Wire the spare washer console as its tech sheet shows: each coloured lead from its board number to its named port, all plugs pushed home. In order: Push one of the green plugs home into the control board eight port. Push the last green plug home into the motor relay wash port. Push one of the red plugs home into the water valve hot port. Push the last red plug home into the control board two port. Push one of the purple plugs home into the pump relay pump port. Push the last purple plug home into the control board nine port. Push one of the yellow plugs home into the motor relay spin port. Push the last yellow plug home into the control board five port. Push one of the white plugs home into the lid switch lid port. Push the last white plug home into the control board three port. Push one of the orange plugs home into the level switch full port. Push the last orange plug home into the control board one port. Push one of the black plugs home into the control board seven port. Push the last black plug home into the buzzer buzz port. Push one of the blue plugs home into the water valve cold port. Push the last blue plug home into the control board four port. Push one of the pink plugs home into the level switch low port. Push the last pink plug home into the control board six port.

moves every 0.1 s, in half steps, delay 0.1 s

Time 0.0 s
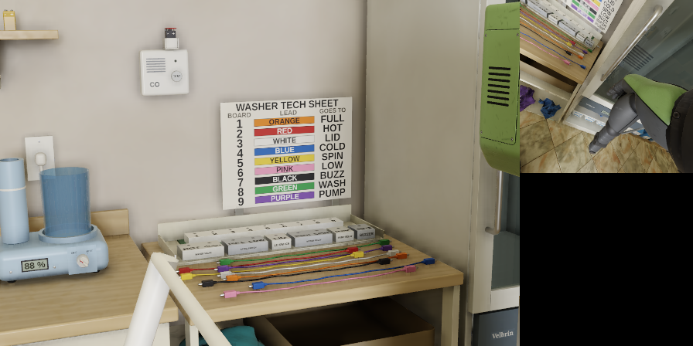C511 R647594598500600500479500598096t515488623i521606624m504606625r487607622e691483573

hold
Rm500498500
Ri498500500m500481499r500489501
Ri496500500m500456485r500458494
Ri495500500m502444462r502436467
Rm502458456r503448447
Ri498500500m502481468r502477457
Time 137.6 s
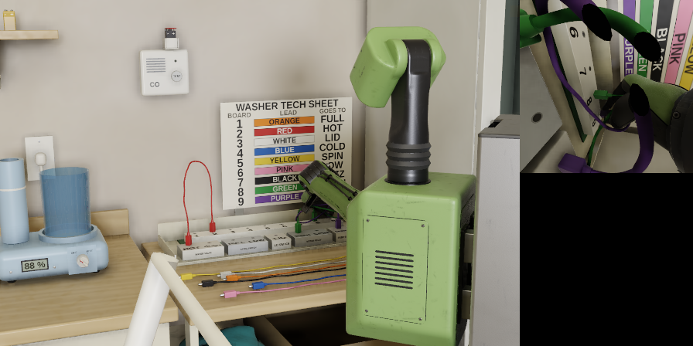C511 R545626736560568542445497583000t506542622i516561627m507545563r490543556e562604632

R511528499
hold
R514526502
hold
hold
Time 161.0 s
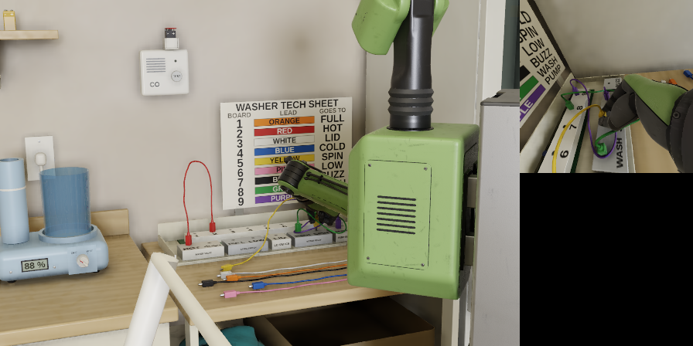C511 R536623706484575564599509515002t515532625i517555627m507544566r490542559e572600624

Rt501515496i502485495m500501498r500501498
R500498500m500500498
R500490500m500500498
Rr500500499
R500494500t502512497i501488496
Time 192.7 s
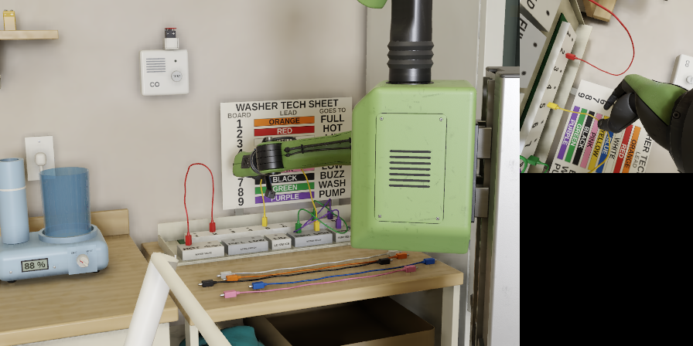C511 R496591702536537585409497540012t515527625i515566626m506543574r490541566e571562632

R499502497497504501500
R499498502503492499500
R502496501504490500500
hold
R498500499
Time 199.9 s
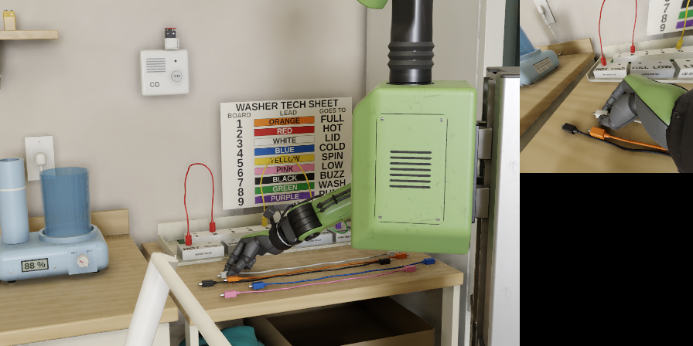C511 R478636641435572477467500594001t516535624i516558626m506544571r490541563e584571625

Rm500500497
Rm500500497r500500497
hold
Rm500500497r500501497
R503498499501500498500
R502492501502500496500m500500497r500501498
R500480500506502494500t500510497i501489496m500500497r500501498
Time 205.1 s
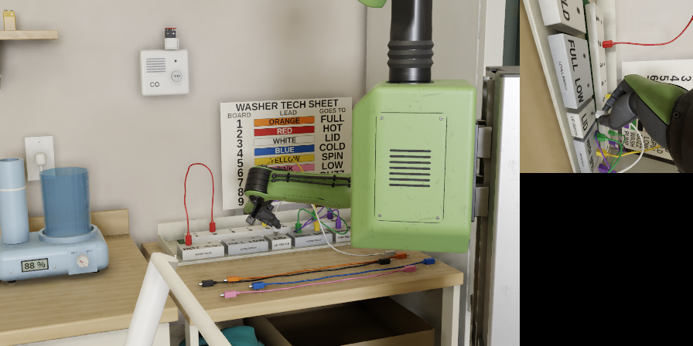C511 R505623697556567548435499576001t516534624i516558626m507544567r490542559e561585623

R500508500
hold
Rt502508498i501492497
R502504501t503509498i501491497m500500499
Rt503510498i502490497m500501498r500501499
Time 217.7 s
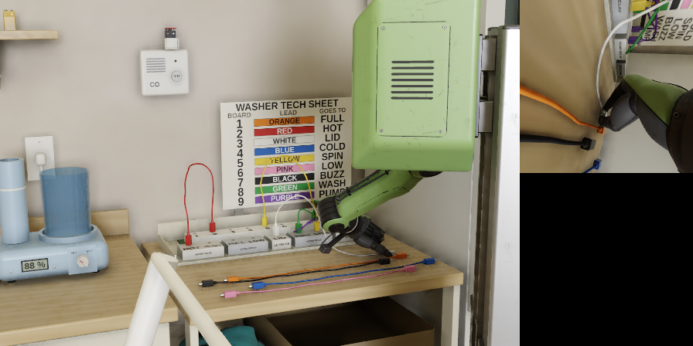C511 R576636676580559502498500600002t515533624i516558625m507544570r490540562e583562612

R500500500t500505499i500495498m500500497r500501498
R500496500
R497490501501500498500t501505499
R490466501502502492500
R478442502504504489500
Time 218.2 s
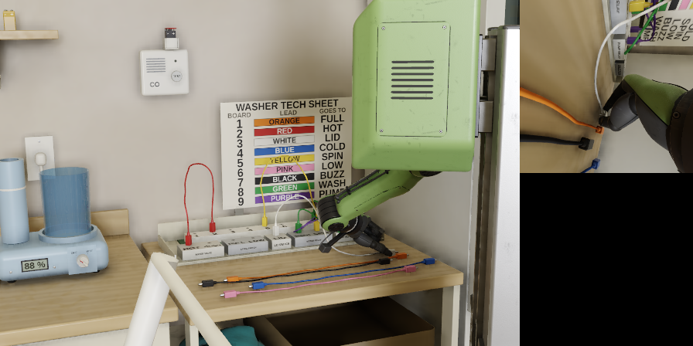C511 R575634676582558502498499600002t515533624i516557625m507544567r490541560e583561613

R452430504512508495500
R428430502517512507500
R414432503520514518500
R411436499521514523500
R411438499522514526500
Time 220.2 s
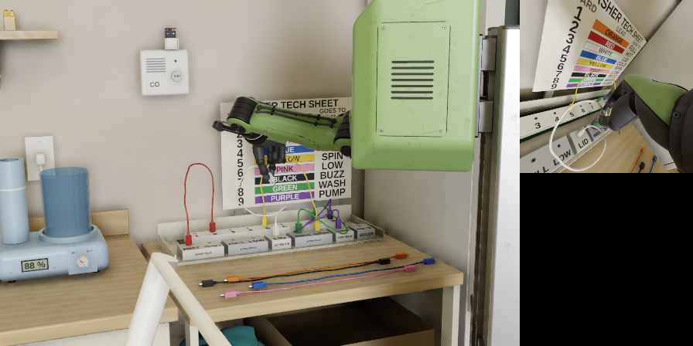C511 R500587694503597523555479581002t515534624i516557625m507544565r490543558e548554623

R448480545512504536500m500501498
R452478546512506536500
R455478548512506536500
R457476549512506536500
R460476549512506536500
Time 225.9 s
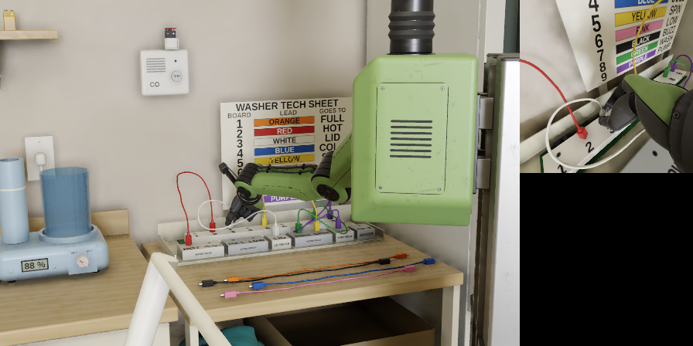C511 R477624712447578534554500584001t515534624i516556625m507545565r490543558e538577619

R501516498500496500500i506469483
R501516498t503532485m500500498
Rr500501499
hold
hold
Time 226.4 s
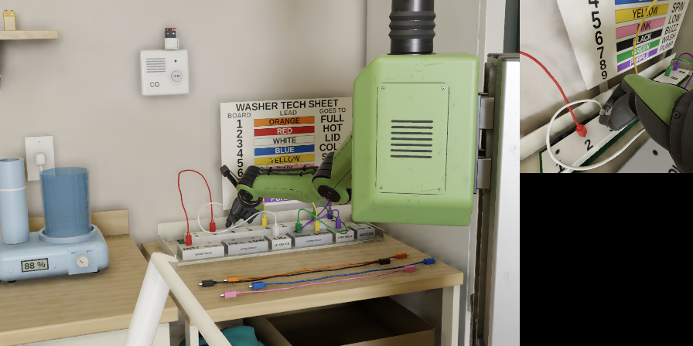C511 R477625712446577533552500585000t515535624i517556625m507545563r490543556e538577619

hold
R501514498
R502520496499498497500
R504520497
R505520496
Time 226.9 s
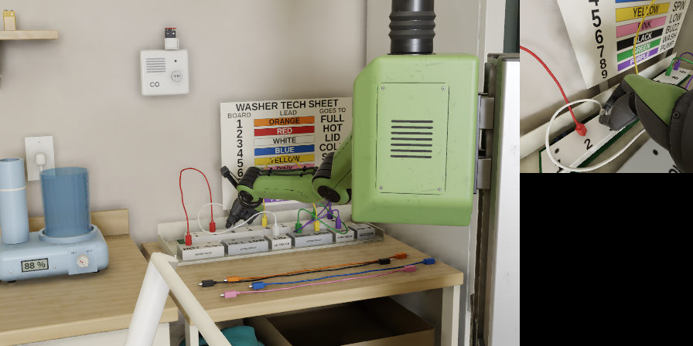C511 R478626712446577533551499586000t516535624i517557625m507545563r490543556e538577619

R501522498498498499500
R497520501
hold
R501520498
hold
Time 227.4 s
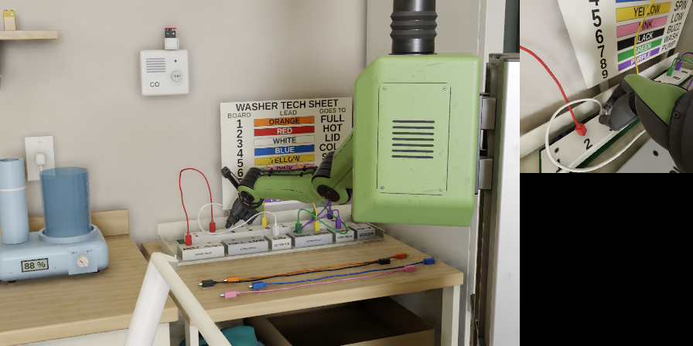C511 R477626712445577533551499586000t516536624i517557625m507545563r490543556e538577619

hold
R500510500497502496500t502524490i504475488
R498502499t500508497i501491497
R497498501497504496500t500499500i500501500
R498494499498504499500t500498500i499502500
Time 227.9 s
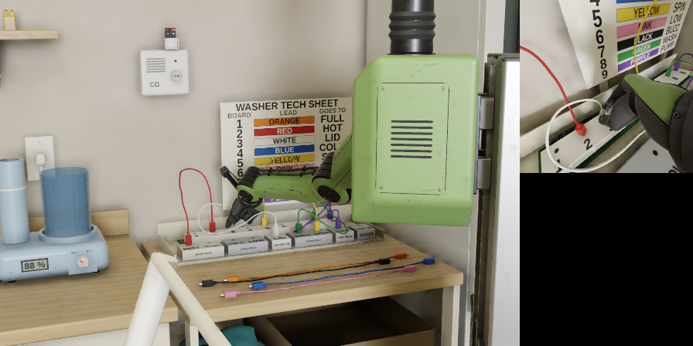C511 R477625712447578533552499586002t515534624i516558625m507545563r490543556e538577619

R506486494498506499500t501497500i500503500
R515476490499510497500t501497500i500503500
R527466485500518496500t500495500i499506499m500498503r500498504
R533456477500524496500i499505500m500497505r500497506
R540444469500530496500m499500506r500497507
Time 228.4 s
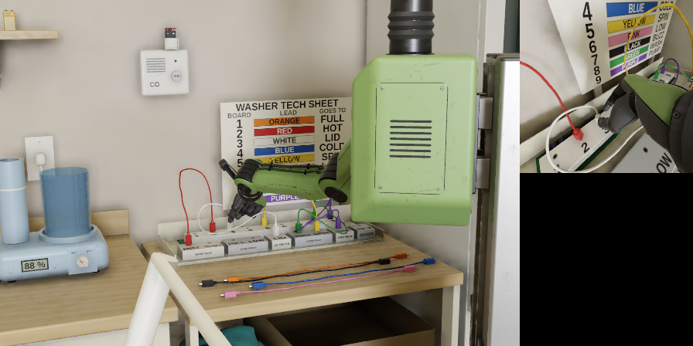C511 R482619709453579539562499579010t516529624i516564625m507543566r490541559e544577620

R542434461502532496500m500500504r500499505
R531432444507522495500r500500504
R514438428512506495500m500500502
R496454420513486493500m500500502
R484472418513472493500r500500501
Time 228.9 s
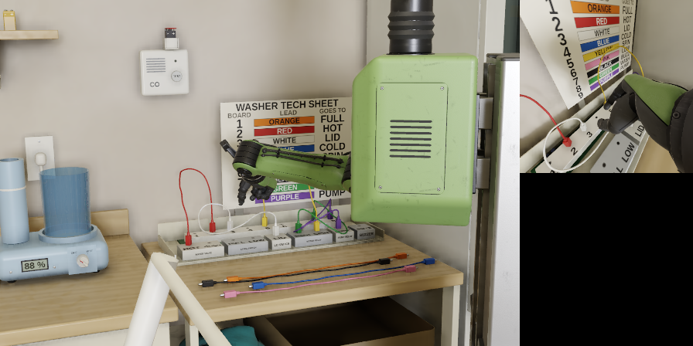C511 R488603694461578549570490571011t516528624i515566625m507543570r490540565e557575622

R479490418513464493500m500500502
R481500414510462494500m500500502
R485514412506460494500m500500502
R490526410501460494500m499500502
R492540411497460494500m499501502
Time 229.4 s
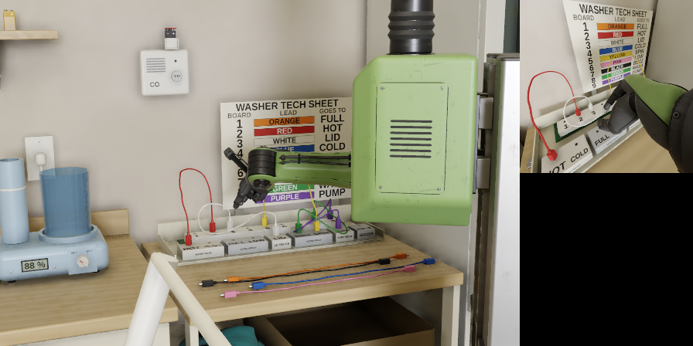C511 R485604672450577541543481588011t516528624i515566625m507543573r490540566e571571623

R495550413494462494500
R496560416489462494500
R496564420487462495500
R494562424486464497500
R497558427487464499500
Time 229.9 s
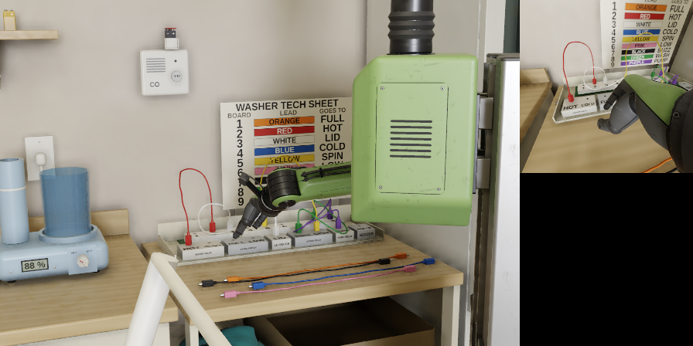C511 R483618651444581516511488599012t516528624i515566625m506544574r490540566e581571621

R508546436489462499500
R519532444493462496500
R530518455494464490500
R534512464495466484500
R523518474496476486500
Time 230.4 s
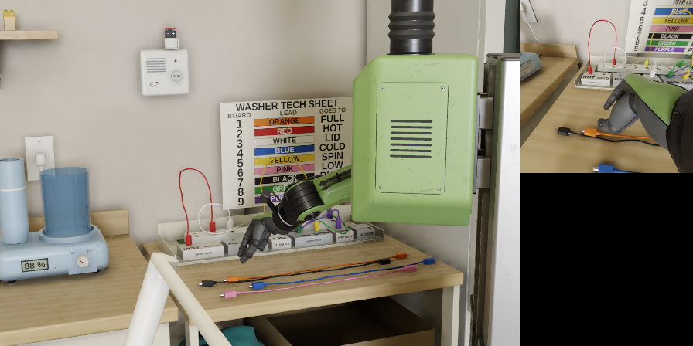C511 R488626637448585493478495598012t516528624i515566625m506544574r490540566e585556627

R513526484497488494500
R506520494498496499500
hold
hold
hold
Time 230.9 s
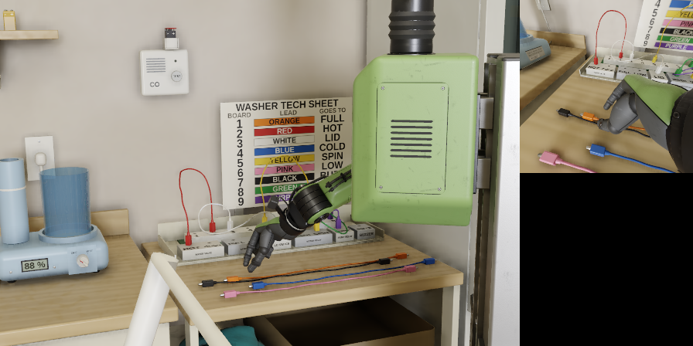C511 R490629634450586489473497596012t516528624i515566625m506544574r490540566e586556626

hold
hold
hold
hold
hold
R498500499
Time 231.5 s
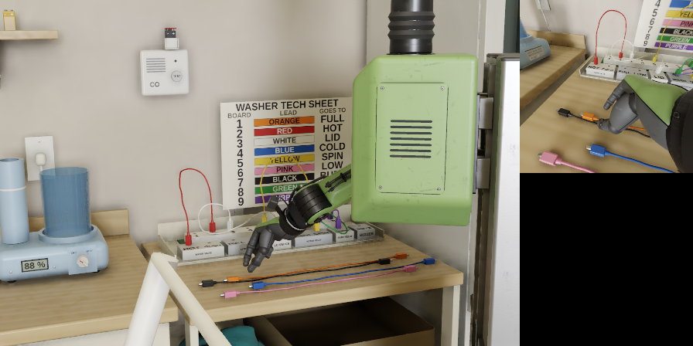C511 R490629634451586489473497596012t516528624i515566625m506544574r490540566e586556626

hold
hold
hold
R494504499495496504500
R488508498491492509500
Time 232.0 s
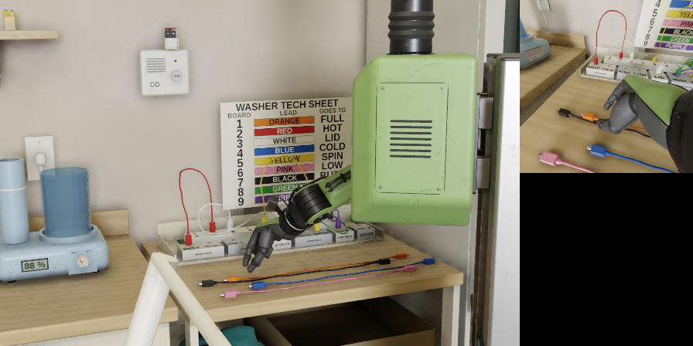C511 R489630634450586488472497596012t516528624i515566625m506544574r490540566e586557626

R480516496490494515500
R472524494490498518500
R473526492494500515500
R476524494496500511500
R484518496499500506500
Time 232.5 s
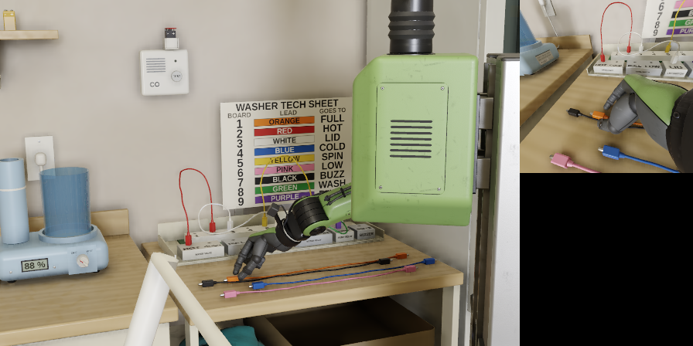C511 R483635632440578480469500595012t516528624i515566625m506544574r490540566e589572617

R492512498
hold
R500504500t499504500i500494499m500500499
Rt500512497i501486496m500500497r500500497
Rt501520494i503479493
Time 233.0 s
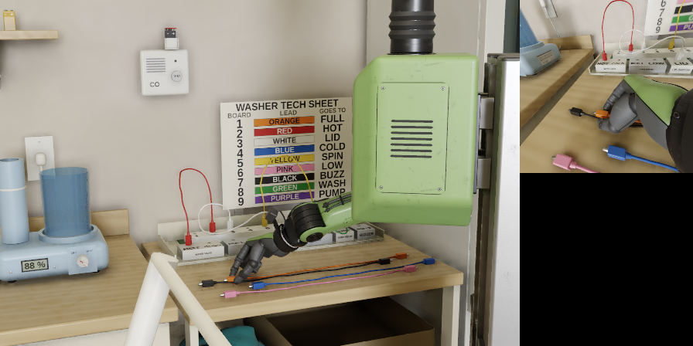C511 R482636632439577480469500595005t516531623i516560624m506544573r490540565e589575615

R500504500500500500500t500514496i502488496m500500497r500500497
Rt499505499i500497499m500500497r500500497
Rt499506499i500495499m500500497r500500497
Rm500500497
Rt499506498i501493498m500500497r500500497
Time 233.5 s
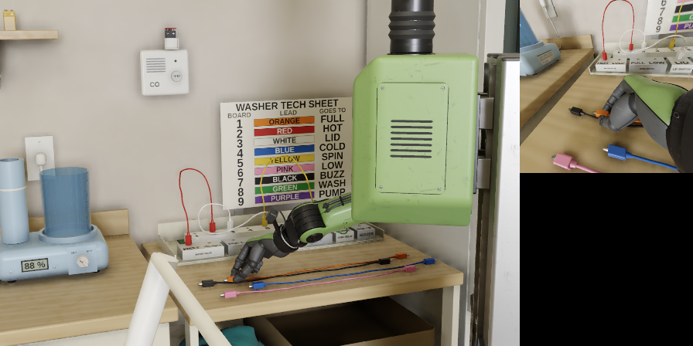C511 R482636632439577480469500595001t517534623i516558624m506544568r490540560e589575615

Rt499507498m500500497
hold
R500502500t499508498i501492498m500500497r500501498
R500498500
R499492502
R498478504504500497500t499507498i501493498m500501498r500501499
R498462504507500495500t500504499i501496499m500501499
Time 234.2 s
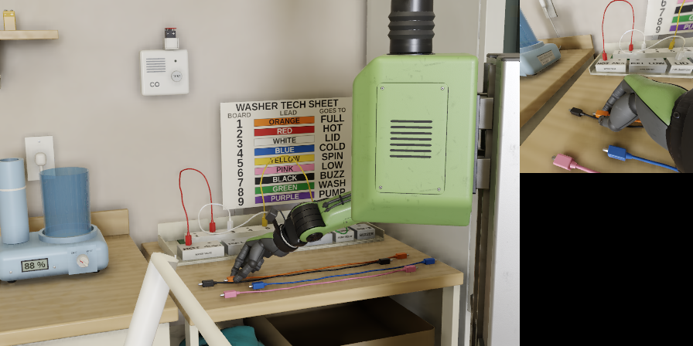C511 R482635632439577481469500595001t516534623i516558625m506544564r490542557e589573616

R494450506514500492500t500502500i500497499m500500501r500501501
R488448509522500489500m500499503r500500502
R483454518528498486500
R479460525534498484500t500504499m500500502
R476460530535498483500
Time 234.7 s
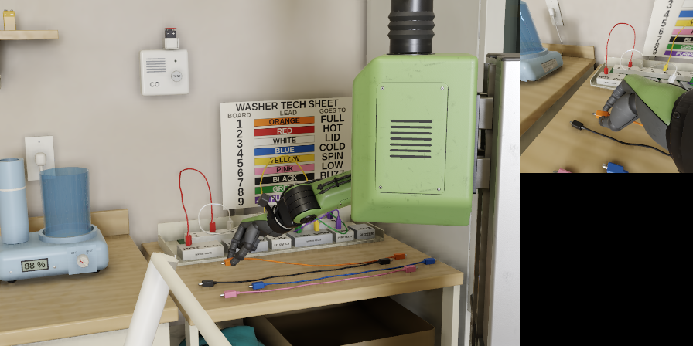C511 R480624636447584495468486594002t515533624i516558625m506544566r490542558e584568621

R475458532533498482500
R479452534534496480500
R481450535532496479500
R482446538533496477500
R483446539531496476500t501505499r500499501
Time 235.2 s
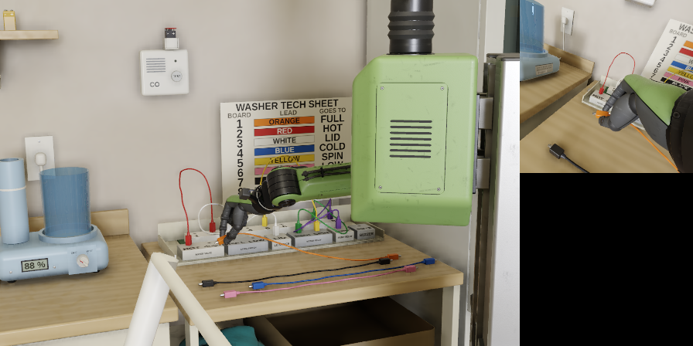C511 R475613645462590519461465585002t515534624i516558625m506544566r490542558e577573621

R488448539530496475500t500504499
R489450540528496474500r500500501
R493454542527494472500
R493458542525494471500
R496464541524494470500t500505499i501495499r500500499
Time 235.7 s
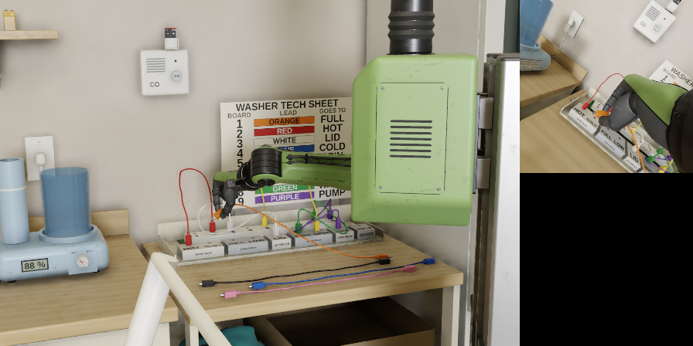C511 R473600657482589541448456573002t515534624i516559625m506544566r490542559e569574622

R497470542522494469500t500506498i501493498m500500499
R502480542520492468500t500507498i501492498m500501498r500501498
R502488542518492464500t500506498i501494498
R504496543515492465500t500507498i501493498m500501498r500501498
R504502543513492464500t500506498i501494498m500500499
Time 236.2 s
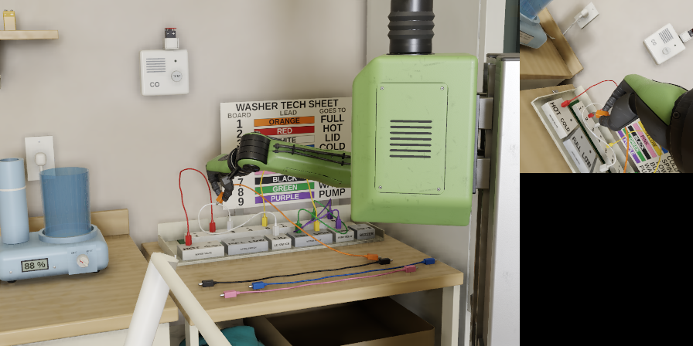C511 R474595668505583556431462562002t515534624i516558625m506545564r490543557e561576622

R506510540511490463500t500507498i501493498
R507514541509490464500t500506498i501494498
R509516542509490464500t500507498i501493498
R507516541509488464500t500504499i500496499
R507522541509486464500t501505499i501495499m500500501r500500501
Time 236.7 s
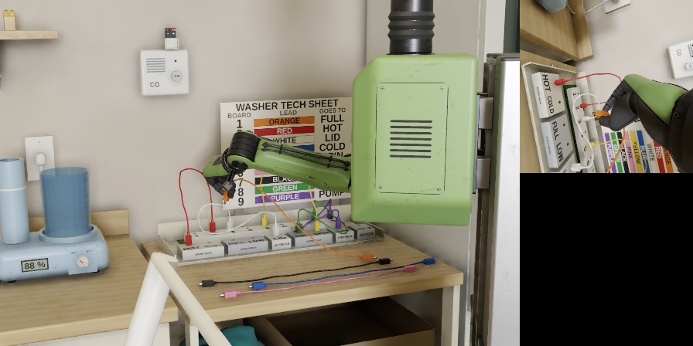C511 R476598679525573564417482553002t515534624i516558625m506545564r490543556e555578620

R508532536507484467500t500503499i500497499m500499502r500499501
R506562526504480477500r500499502
R504588514501478487500m500499502
R505588503499480493500t500505499i501495499
R503566499498486499500t500506499i501494498
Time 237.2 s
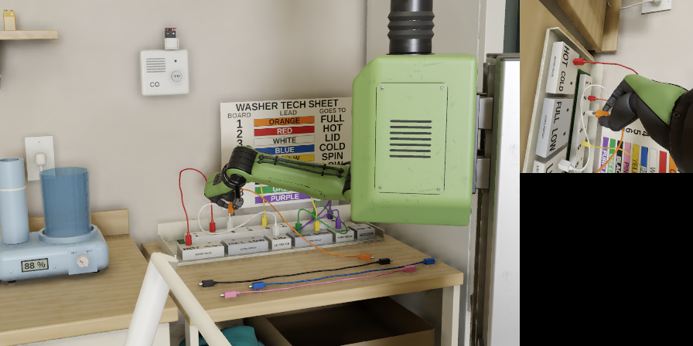C511 R478612686529564571407500538002t515534624i516559625m506544566r490542558e555582617

R501534498499492502500t500504499i501495498
Ri501496499
Rt500505499r500500501
hold
hold
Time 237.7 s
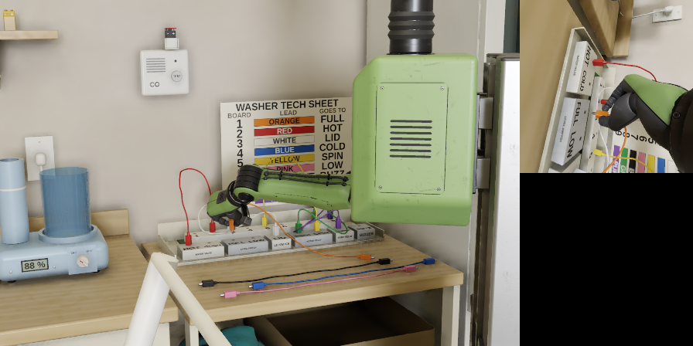C511 R478619686525565572406500533002t515534624i516559625m506544566r490542559e556583617

hold
hold
R500494500
R500482500e500484500
R500464500e500464500
R501450498e500452500
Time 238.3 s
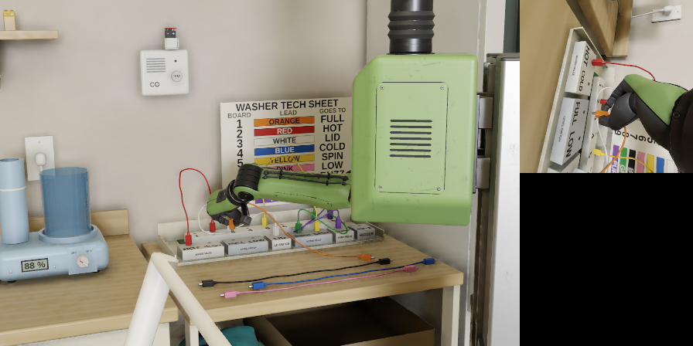C511 R478616686525565572406500533002t515534624i516559626m506544566r490542559e556580617

R501450498e500452500
R500456500e500456500
R500472500e500470500
hold
hold
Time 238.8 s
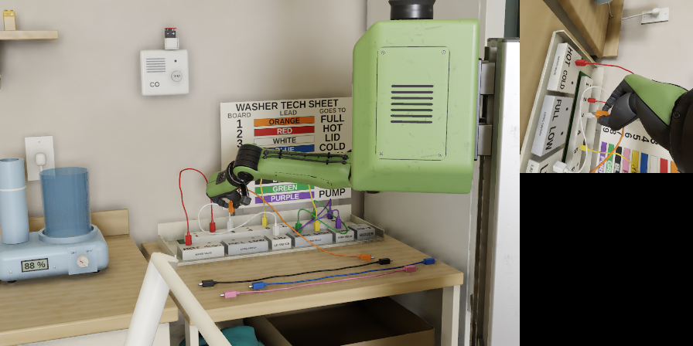C511 R478606686525565572406500533002t515534624i516559626m506544566r490542559e556571616

R500500500
hold
hold
R500504500503494499500
R503510499506486501500
R505520498510476503500
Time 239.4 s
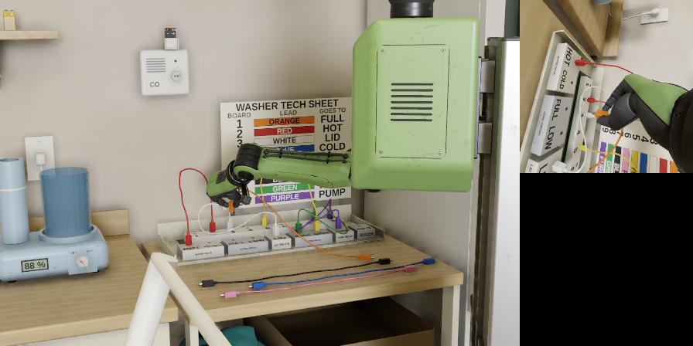C511 R478607686523564573405500531002t515534624i516559626m506544566r490542559e558571617

R507524499511468506500
R509530496509464505500
R508534493508464502500
R508540493506470501500
R506540497504480502500
